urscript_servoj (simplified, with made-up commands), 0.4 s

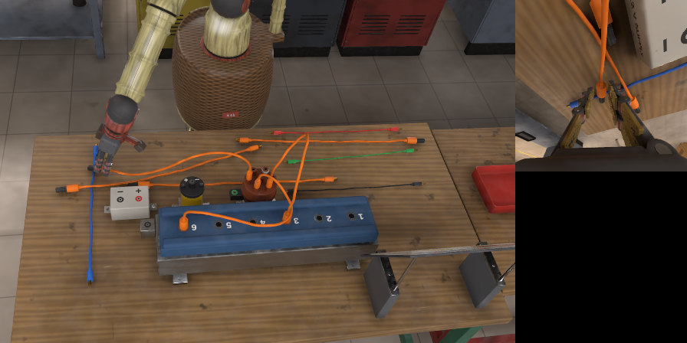R joints 39 10 62 62 -23 44 93, 463 -442 871, -11 -25 -96, 90 -44 1, 30. Torso joints 217. Base. Camera 1589 -351 2262, -59 21 -78, 20 97 11
servoj([0.6769, 0.1719, 1.0902, 1.0752, -0.3950, 0.7668, 1.6293])
rq_move(197)
set_torso([0.217])
set_base([0.000, 0.000, 0.0000])

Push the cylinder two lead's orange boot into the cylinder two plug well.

servoj([0.6765, 0.1847, 1.0969, 1.0709, -0.4022, 0.7511, 1.6387])
